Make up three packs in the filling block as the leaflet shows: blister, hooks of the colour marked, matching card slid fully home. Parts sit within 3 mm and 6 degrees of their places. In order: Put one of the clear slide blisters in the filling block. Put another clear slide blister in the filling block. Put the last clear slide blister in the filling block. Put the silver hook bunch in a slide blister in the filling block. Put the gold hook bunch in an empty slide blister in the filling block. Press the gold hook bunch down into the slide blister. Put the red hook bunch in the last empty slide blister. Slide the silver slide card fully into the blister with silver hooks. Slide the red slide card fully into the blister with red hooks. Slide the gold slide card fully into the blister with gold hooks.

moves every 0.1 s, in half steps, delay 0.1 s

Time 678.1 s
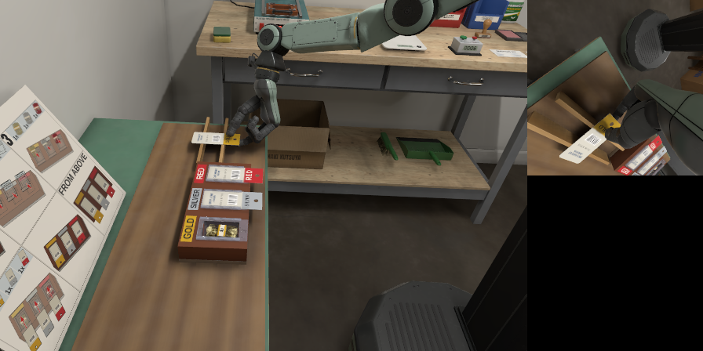C537 R490639478430554454566574486006t520538649i521574650m508552589r487548580e579548466

Rt500504500i500498500
Rt500507500i501494500
hold
Rt500506500i501494500
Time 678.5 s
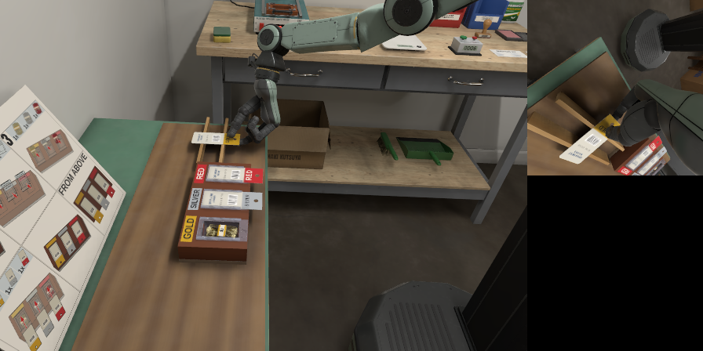C537 R490639478430554454566574486000t520544649i522569651m508552589r487548580e579548466

Rt499506500i500494500
Rt500502499
Rt501505498i501495498r500500499
Rt501507497i501495497m500500497r500500497
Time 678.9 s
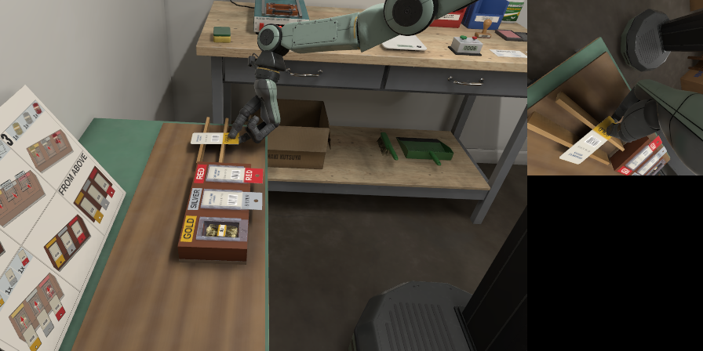C537 R490639479430554454566574486000t519545649i522566651m508552589r487548579e579548466

R500500500499500502500t502509498i501495498m500500496r500500496
R500498500500500511500
R503496499501500520500i501494499m500500496r500500497
R504490500500500526500m500500496r500500497
